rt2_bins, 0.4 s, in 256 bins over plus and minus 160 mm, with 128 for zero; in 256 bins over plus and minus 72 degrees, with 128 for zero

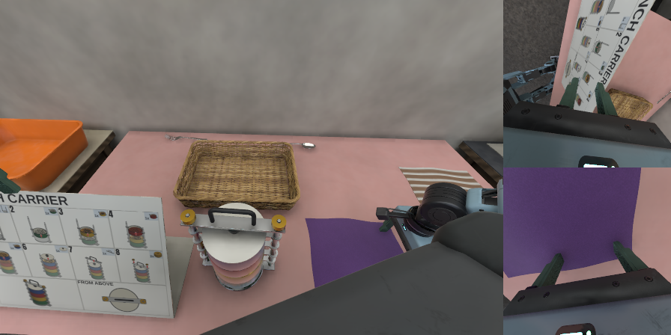R 258 -475 813, 0 1 -100, 93 -37 0, 93. L 439 280 1131, 0 0 -100, 97 -25 0, 32. Base. Head -18 46. Camera 162 -24 1370, 66 -22 -72, -31 -95 0

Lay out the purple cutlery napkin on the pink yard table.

0 128 99 128 128 128 128 39 128 128 128 128 128 128 180 128 128 128 128 128
